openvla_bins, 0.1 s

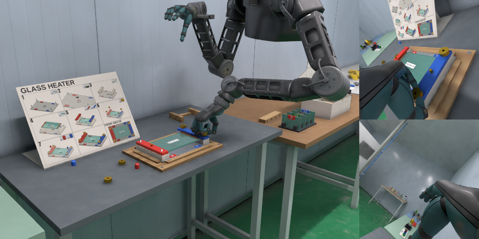R -7 -351 1376, -32 87 -38, -31 -48 -82, 96, tips 15 -12 123, 21 106 124, 4 106 125, -13 107 122. L 98 67 1399, 1 95 30, 97 -8 24, 8, tips 18 -30 105, 18 -63 106, 6 -44 71, -10 -40 63. Base. Camera 546, 0 -95 -31

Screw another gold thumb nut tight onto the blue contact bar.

128 128 128 128 128 128 255 128 128 128 128 128 128 128 128 128 128 128 128 128 128 128 128 170 141 0 128 128 128 128 128 128 128 128 127 128 128 127 128 128 128
